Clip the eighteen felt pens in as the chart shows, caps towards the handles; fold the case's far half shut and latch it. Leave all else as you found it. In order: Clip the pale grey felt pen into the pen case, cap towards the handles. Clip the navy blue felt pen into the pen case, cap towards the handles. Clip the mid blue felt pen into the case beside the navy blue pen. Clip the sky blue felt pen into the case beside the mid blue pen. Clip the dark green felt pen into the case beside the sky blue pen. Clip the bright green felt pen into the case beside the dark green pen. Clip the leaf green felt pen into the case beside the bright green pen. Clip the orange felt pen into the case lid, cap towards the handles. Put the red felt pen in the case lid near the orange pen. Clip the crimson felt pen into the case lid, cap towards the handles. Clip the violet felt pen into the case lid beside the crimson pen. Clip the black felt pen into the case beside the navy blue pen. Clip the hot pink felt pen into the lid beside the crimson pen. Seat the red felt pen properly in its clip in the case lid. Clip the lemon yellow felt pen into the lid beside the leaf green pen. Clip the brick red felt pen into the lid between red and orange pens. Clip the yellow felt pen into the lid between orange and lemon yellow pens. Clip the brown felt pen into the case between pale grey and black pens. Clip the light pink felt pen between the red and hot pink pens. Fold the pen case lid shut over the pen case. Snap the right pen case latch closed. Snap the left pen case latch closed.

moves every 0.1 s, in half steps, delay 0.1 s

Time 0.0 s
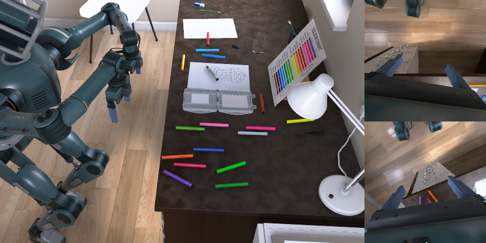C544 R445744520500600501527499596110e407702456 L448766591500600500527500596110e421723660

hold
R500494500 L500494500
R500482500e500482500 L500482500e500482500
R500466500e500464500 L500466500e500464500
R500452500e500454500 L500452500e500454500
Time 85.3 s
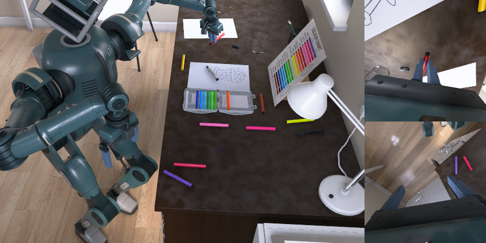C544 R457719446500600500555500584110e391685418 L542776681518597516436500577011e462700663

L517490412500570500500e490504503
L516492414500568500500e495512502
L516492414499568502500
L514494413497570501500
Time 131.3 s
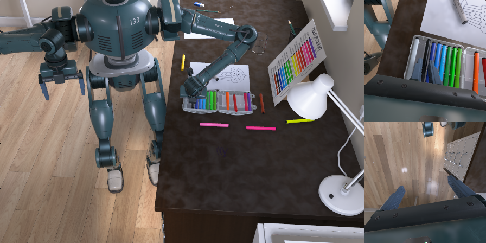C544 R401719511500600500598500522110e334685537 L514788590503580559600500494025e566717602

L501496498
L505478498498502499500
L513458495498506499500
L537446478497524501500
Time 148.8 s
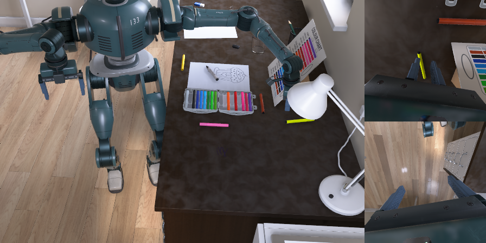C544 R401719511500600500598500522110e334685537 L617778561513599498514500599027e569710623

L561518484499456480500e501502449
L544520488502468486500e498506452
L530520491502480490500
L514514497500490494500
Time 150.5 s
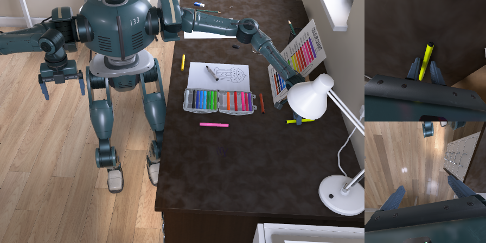C544 R401719511500600500598500522110e334685537 L626793558524597503487500599027e569715611

L500500500499500502480
hold
hold
hold
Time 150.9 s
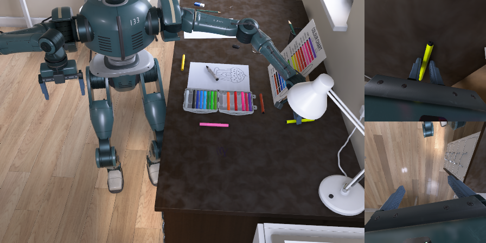C544 R401719511500600500598500522110e334685537 L626793558523597503487500599013e569715611

hold
hold
L500496500
L499478497500502500500
L498458495500508500500
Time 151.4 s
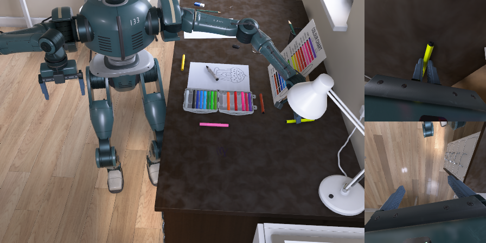C544 R401719511500600500598500522110e334685537 L626792558523597503487500599011e569714612

L490446487501526503500
L482446480500546504500
L478460474501556507500
L478476474501560507500
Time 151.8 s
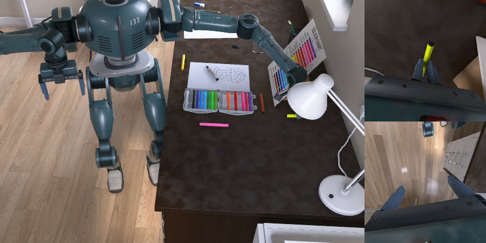C544 R401719511500600500598500522110e334685537 L624782555522598498511500599011e569711616

L475486470501560507500
L476488475503560508500
L474488474503562508500
L476488475504562506500
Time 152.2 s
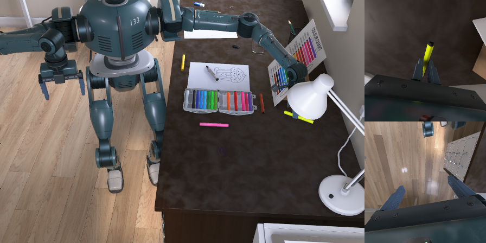C544 R401719511500600500598500522110e334685537 L619778549514599491554500584011e569711615

L478490476505560504500
L476492475505562504500e500492478
L476492475507562505500e496494472
L477490478507560503500
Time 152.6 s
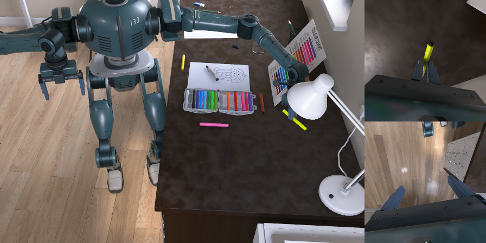C544 R401719511500600500598500522110e334685537 L613776544506599490585500552011e569710610

L478494480506554502500
L483492482506546502500
L486490486504536502500
L491490490502526501500
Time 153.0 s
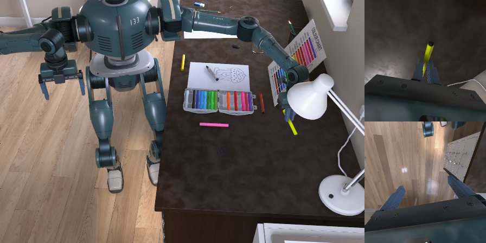C544 R401719511500600500598500522110e334685537 L609774540501600493599501517011e568710606

L495496496502514501500
hold
hold
hold
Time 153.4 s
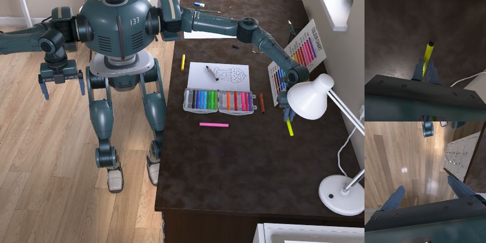C544 R401719511500600500598500522110e334685537 L608773539500600494600501508011e568710605

hold
L500500500
B498500499
B491502497
B482504493
L501498503498500499500 B472506489
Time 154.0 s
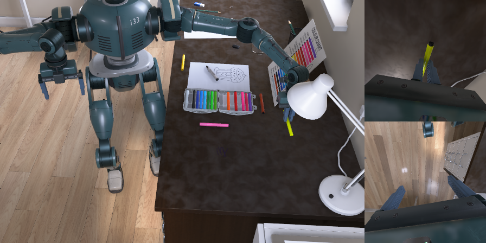C544 R400719515500600500598500521110e333685542 L607773541500600494600501507011e568710607

B462508485
B454510481
B447511478
B442513477
